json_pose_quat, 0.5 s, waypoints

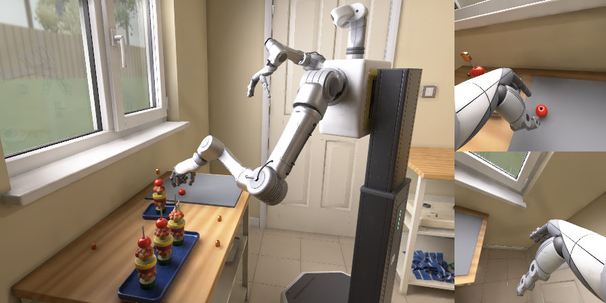R 559 -59 430, 0 0 -100, 100 0 0, 104, tips 9 -10 133, 25 112 135, 7 113 135, -11 113 131. L 576 455 74, 37 -19 -91, -46 -89 0, 33, tips 13 -16 134, 16 -84 135, 7 -47 80, -11 -44 71. Base. Camera -397 1192 536, 67 -70 -26, -73 -69 -1
{"right": {"position": [0.559, -0.059, 0.430], "rotation": [0.000, 0.707, 0.707, -0.001], "gripper": 0.104, "thumb": [0.009, -0.010, 0.133], "index": [0.025, 0.112, 0.135], "middle": [0.007, 0.113, 0.135], "ring": [-0.011, 0.113, 0.131]}, "left": {"position": [0.576, 0.455, 0.074], "rotation": [0.051, 0.949, -0.230, 0.209], "gripper": 0.033, "thumb": [0.013, -0.016, 0.134], "index": [0.016, -0.084, 0.135], "middle": [0.007, -0.047, 0.080], "ring": [-0.011, -0.044, 0.071]}, "base": [0.000, 0.000, 0.000]}

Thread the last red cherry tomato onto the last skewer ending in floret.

{"right": {"position": [0.559, -0.059, 0.429], "rotation": [0.000, 0.707, 0.707, -0.002]}, "left": {"position": [0.587, 0.450, 0.048], "gripper": 0.027, "thumb": [0.014, -0.021, 0.134], "index": [0.016, -0.079, 0.135]}}
